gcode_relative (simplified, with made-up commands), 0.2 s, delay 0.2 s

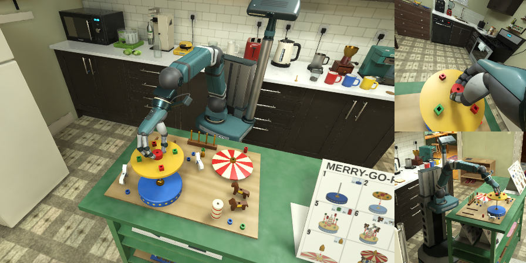R 689 143 1092, 10 34 -93, 97 -26 1, 25, tips 15 25 124, 20 65 126, 4 66 125. Base. Camera 1016 508 1543, -67 -44 -60, -58 81 5

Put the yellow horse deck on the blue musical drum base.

G91 G1 X0.0 Y0.0 Z0.0 A0.0 B0.0 C0.0 S10.5
